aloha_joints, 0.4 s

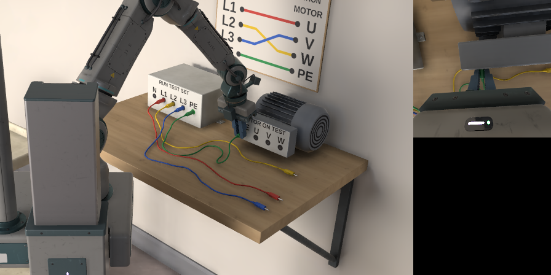R joints 42 34 -15 106 24 27 -27, 396 -448 57, 20 -21 -96, -72 -69 0, 11. Torso joints 509. Base. Camera -1280 -163 863, 89 -10 -44, -8 -100 5
[0.736, 0.585, -0.267, 1.849, 0.414, 0.468, -0.479, 0.10, 0.509, 0.000, 0.000, 0.000]

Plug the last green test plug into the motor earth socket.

[0.735, 0.583, -0.267, 1.855, 0.415, 0.465, -0.479, 0.22, 0.509, 0.000, 0.000, 0.000]
